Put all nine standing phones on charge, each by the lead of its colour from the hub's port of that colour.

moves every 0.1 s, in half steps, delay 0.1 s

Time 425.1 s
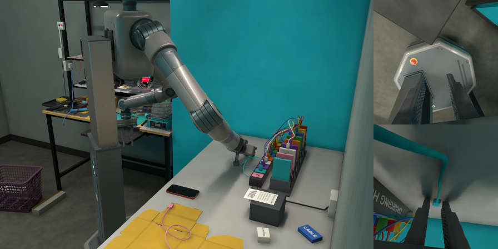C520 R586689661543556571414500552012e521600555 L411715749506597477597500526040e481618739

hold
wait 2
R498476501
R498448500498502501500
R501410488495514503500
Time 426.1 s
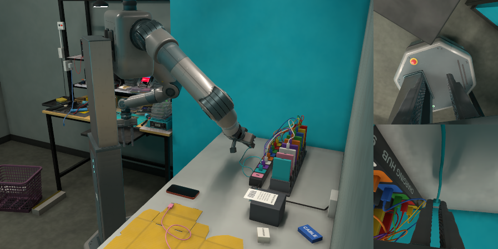C520 R586672657551561561423500564012e530583549 L411715749506597477597500526040e481618739

R470418409475580535500
R469424408481582537500
R466426412485584538500
R465428414489584538500
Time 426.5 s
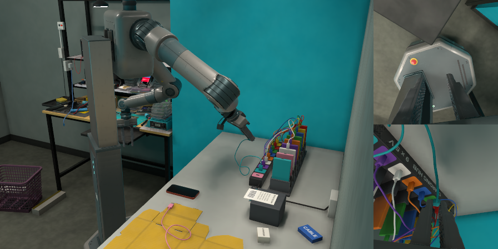C520 R583657642558577527459499591012e534573546 L411715749506597477597500526040e481618739

R465426415492584541500
R462426419498584541500
R459428422503584540500
R458430424509584539500
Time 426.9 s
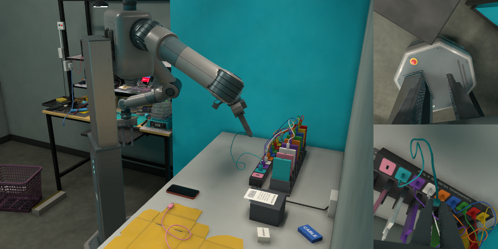C520 R577645627544590498507499600012e537567546 L411715749506597477597500526040e481618739

R456434428513584538500
R453446429520584536500
R452460433523584534500
R463480438529582532500
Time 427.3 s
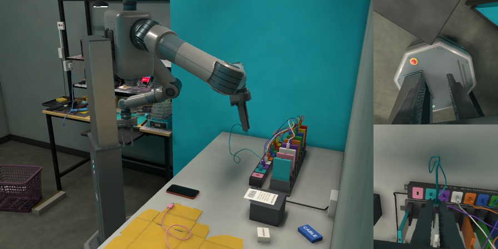C520 R570635614519598489553499585012e535558540 L411715749506597477597500526040e481618739

R476496445534580529500
R491506451537580525500
R501508453540580522500
R509508455541580516500
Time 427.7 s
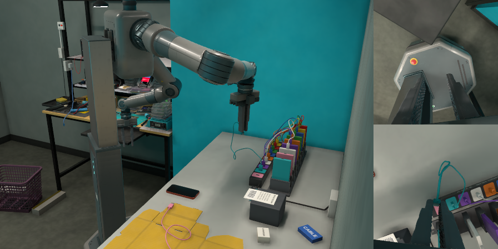C520 R565633604498600503586500551012e525547530 L411715749506597477597500526040e481618739

R515506454543580510500
R521506454544580504500
R528506451546580499500
R538510445545580492500
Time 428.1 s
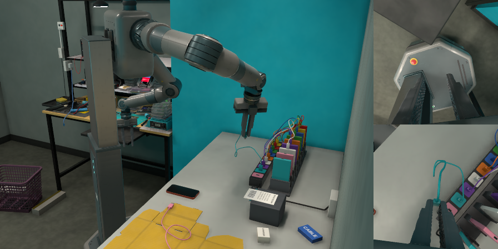C520 R567635596497596529600501506012e514534523 L411715749506597477597500526040e481618739

R554516437542576487500
R583530429531560489500
R608542425518538492500
R624540429507520496500
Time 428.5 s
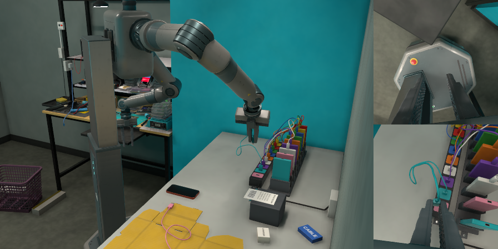C520 R575638586518585549593501464012e508526520 L411715749506597477597500526040e481618739

R622528439503508497500
R600514452
R574504466
R540500481
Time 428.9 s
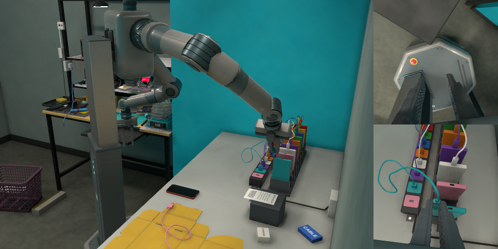C520 R596644575524583551590501456012e514536523 L412715749506597477597500526040e481618739

hold
hold
R500496502
hold
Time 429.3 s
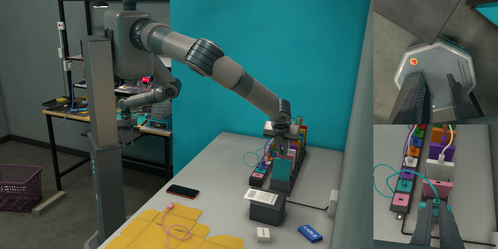C520 R601645572525583550590500456012e516539524 L411715749506597477597500526040e481618739

hold
hold
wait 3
R496498501
R496504501
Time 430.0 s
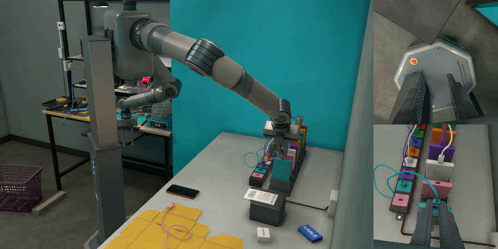C520 R601645572525583550590500456012e516540524 L411715749506597477597500526040e481618739

R496508501
R496512501
R496514501
R498518501
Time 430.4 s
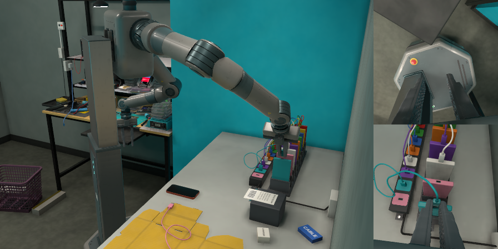C520 R601646572525583550590500456012e517540524 L411715749506597477597500526040e481618739

R498520501
R496524499
R494526499
R494524499
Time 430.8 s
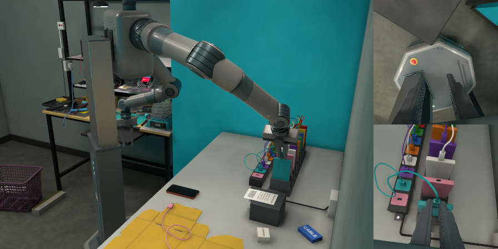C520 R601648572526582551590500456012e518542525 L411715749506597477597500526040e481618739

hold
R494518499
hold
hold
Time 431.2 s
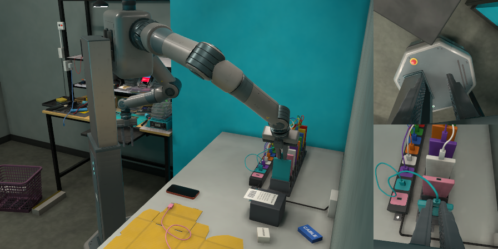C520 R601649572525582552590500456012e518543525 L411715749506597477597500526040e481618739

R494504499
R494496499
R494494501
hold
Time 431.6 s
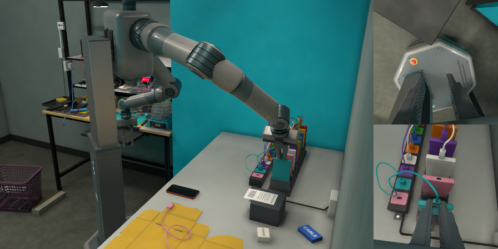C520 R601649572525582551590500456012e518542525 L411715749506597477597500526040e481618739

hold
hold
R496494501
R498494500500500500513
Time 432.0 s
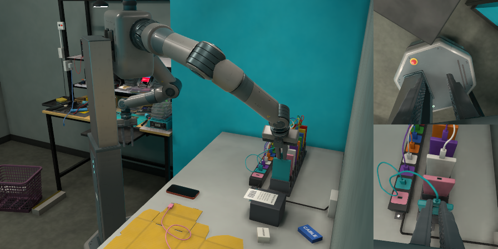C520 R601649572525583550590500456012e517542525 L411715749506597477597500526040e481618739

hold
R498496501
hold
R496494501
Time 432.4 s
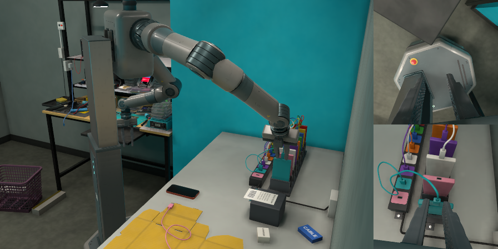C520 R601649572525583550590500456025e517541525 L411715749506597477597500526040e481618739

R490478489
R485454476
R477428458
R471410448
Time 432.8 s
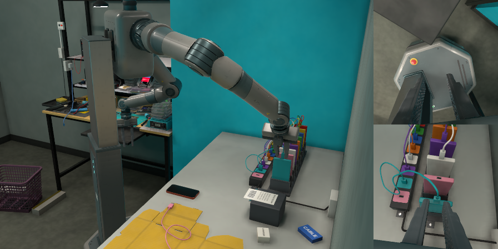C520 R600645569525583550590500456025e516539524 L411715749506597477597500526040e481618739

R470414452
R476430461
R485456478
hold
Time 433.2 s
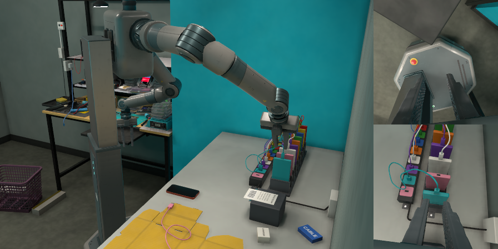C520 R596632561525583550590500456025e509528520 L411715749506597477597500526040e481618739

hold
hold
hold
hold
hold
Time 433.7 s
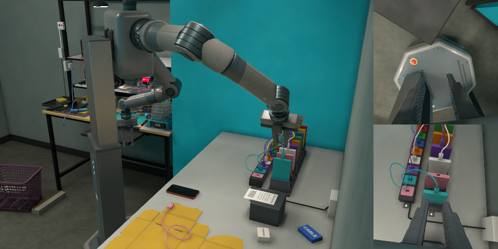C520 R595630561525583550590500456025e508527520 L411715749506597477597500526040e481618739

hold
R496498501
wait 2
B498498498
B493492493
B485483485
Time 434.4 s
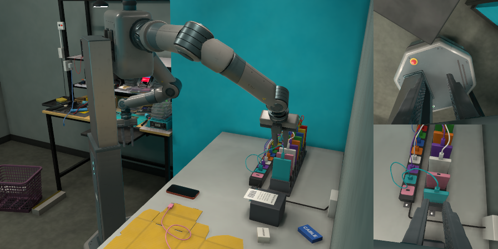C520 R595630559525583550590500456025e507526519 L412715748506597477597500525040e481618739

B477474477
B470467470
B465461464
B461456459
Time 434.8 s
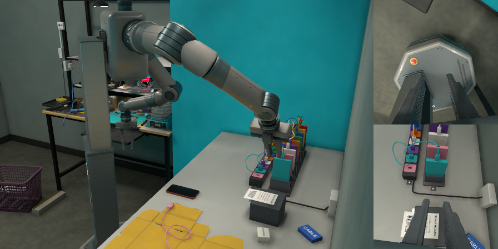C520 R580630531529583548586500449025e493526501 L413715734504597477598500518040e481618722

B458453457
B456453456
B457454456
B459455458
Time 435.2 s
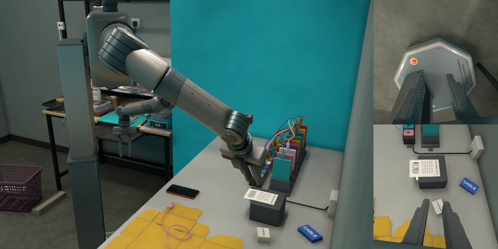C520 R552631485535583544579500438025e463526468 L412715708501597477600500505040e479618689

B462459462
B467464466
B474470472
B481478479
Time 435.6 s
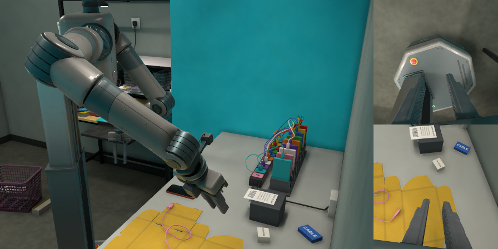C520 R523630450540583540571500430025e431526442 L409715688498597477600500493040e473618659

B488487487
hold
hold
hold
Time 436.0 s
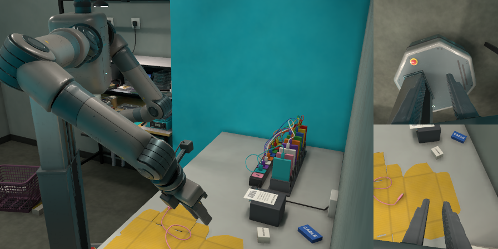C520 R514630441541583539569500427025e418526434 L408715682498597477600500490040e470618649

hold
hold
hold
hold
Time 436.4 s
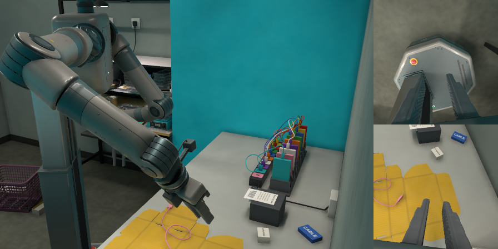C520 R515630442541583538569500427025e419527434 L408715682497597477600500490040e471618649

hold
hold
hold
hold
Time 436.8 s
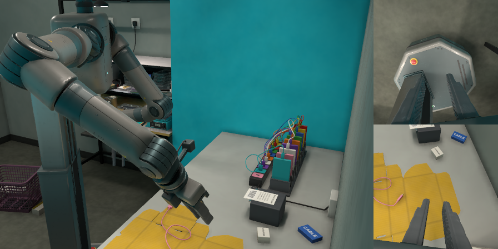C520 R515630442541583538569500427025e419526434 L408715682497597477600500490040e470618649

hold
hold
R498496508497506503500
R500492516494514507500
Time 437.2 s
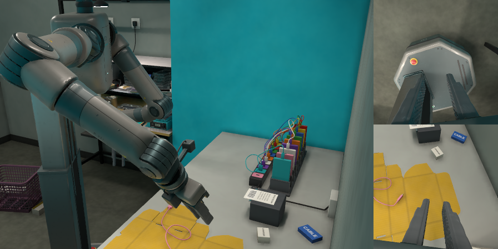C520 R515630442541583538569500427025e419526434 L408715682498597477600500490040e470618649

R502488527488524514500
R499486537486532517500
R500484541485538521500
R501484546486540523500
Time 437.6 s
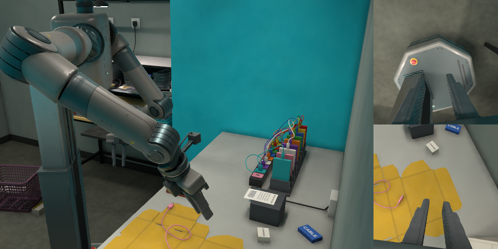C520 R515629446538588527558500418025e418523434 L408715682497597477600500490040e470618649

R501484548488544526500
R500486549487548528500
R497490555489554528500
R489500563491564529500
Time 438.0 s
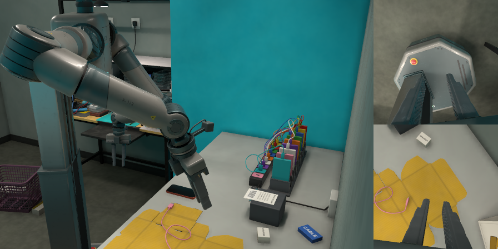C520 R515627454529595512535501406025e421522434 L408715682497597477600500490040e470618649

R478510573493574527500
R468528583497582522500
R458544591500588516500
R447564594502590511500
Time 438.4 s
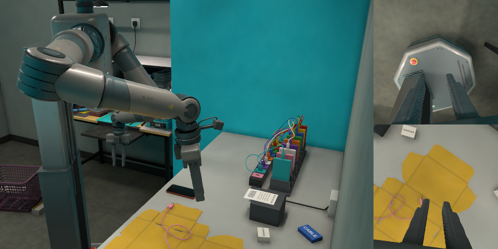C520 R512630467516599499493500400025e427533435 L408715682497597477600500490040e470618649

R438576596504592509500e528592513
R434580597507590512500
R433578601514588518500
R437568602523584524500
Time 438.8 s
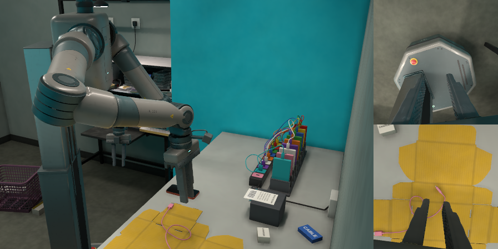C520 R502643482508600495444500417025e432548436 L408715682497597477600500490040e470618649

R440560605532580528500
R448550605540576530500
R453542604548572530500
R459534603556568526500
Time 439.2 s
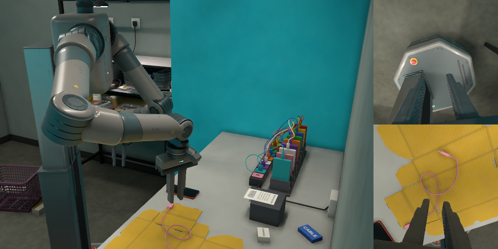C520 R492653500493599514412501452025e434560439 L408715682497597477600500490040e470618649

R463528602563564521500
R469524602567562514500
R476524599568562506500
R481528596568562500500
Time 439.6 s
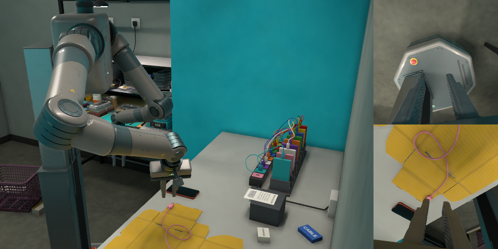C520 R486659517494586551401500488025e429563439 L408715682497597477600500490040e470618649

R484538591565560495500
R491562572553552492500
R492586552541542491500
R495588530524526493500
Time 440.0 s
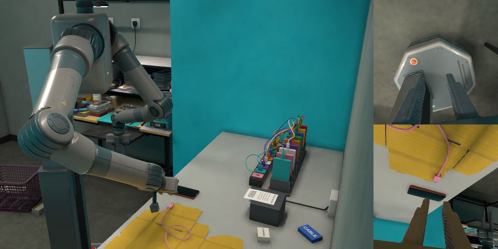C520 R484667532516562577402500520025e419571441 L408715682498597477600500490040e470618649

R494576515
R499548506
hold
R500508502
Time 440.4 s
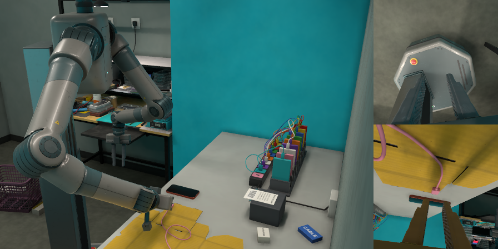C520 R484679534524556580404500528025e410587449 L408715682497597477600500490040e471618649

hold
hold
hold
R504502517500504500500
R512510536500508500500
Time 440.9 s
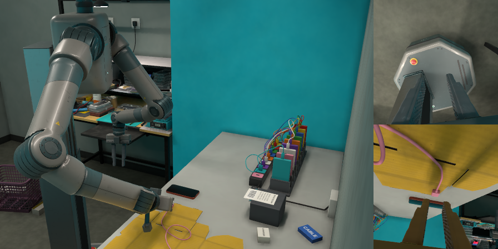C520 R484679534524556580404500528025e410588449 L408715682497597477600500490040e471618649

R517522551500512500500
R518532554500512500500
R513536540
R507536522
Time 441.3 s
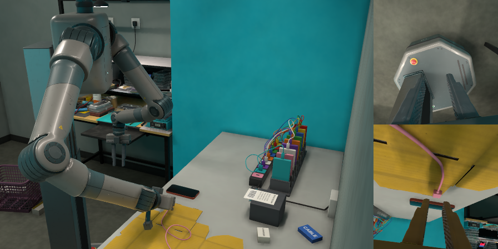C520 R486683541528556578406500534025e411593452 L408715682497597477600500490040e471618649

R502524509
hold
R498504501
R498500501
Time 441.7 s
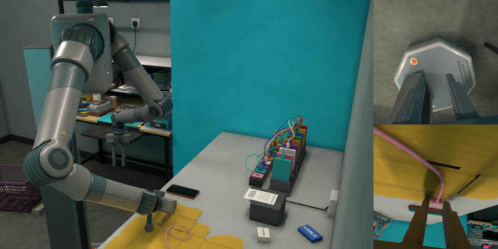C520 R487688544529556578406500535025e411598456 L408715682497597477600500490040e471618649

hold
hold
R498498501500502500475
hold
hold
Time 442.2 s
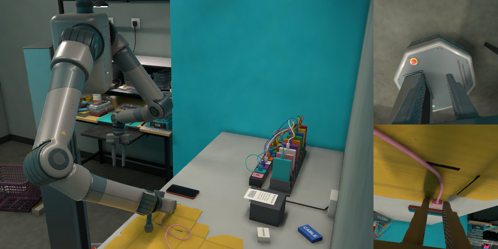C520 R487688544529556578407500536025e411598456 L408715682497597477600500490040e471618649

hold
hold
hold
hold
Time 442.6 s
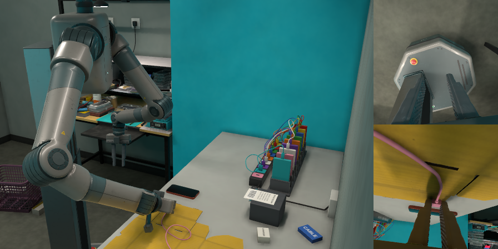C520 R487688544530556578407500536016e411598456 L408715682497597477600500490040e471618649

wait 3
R498474501
R499446504498496500500
R504414519492482500500e549438458
R510398537487466503500e584434460
R514408555478448505500e600468487
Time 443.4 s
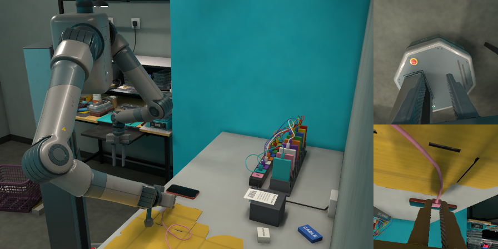C520 R487681545528557578406500533016e414592452 L408715682498597477600500490040e471618649

R518430562470436505500e606512519
R523450565465428502500e620544549
R527462566462424497500
R533466568461420493500
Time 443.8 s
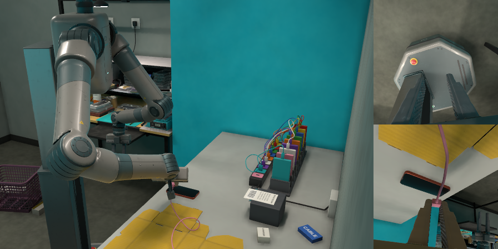C520 R490668555500568573400500500016e431591452 L408715682497597477600500490040e471618649

R538470567460416488500
R545474562461414484500
R552476558462414479500
R559480553465416473500
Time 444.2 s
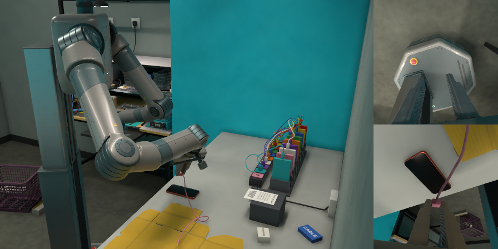C520 R497663566475583550411501453016e458599469 L408715682497597477600500490040e471618649

R565484548468416470500
R572488544473416467500
R581492540478416464500
R590498536483416461500
